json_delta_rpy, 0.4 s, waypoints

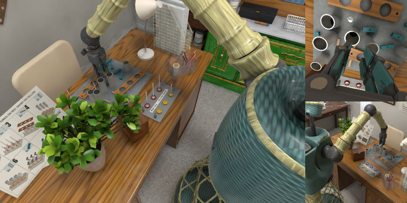R 830 -304 181, -1 0 -100, -21 -98 0, 28. Base. Camera 296 335 942, 21 -56 -80, -95 -32 -3

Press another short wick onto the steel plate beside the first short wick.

{"arm": {"position": {"x": 84.1, "y": 21.6, "z": -38.9}, "rotation": {"roll": 0.0, "pitch": -0.5, "yaw": 0.0}}}
